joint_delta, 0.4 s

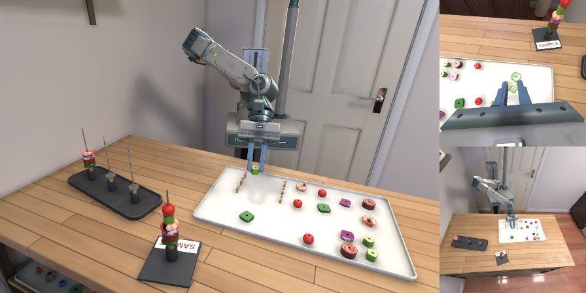R joints 54 56 80 108 -94 54 -111, 663 -25 137, 57 -6 -82, -10 -99 0, 20. Torso joints 546. Camera 1259 -88 471, -90 -5 -42, -7 100 3

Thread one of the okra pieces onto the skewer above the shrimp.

R612473511505525509517499
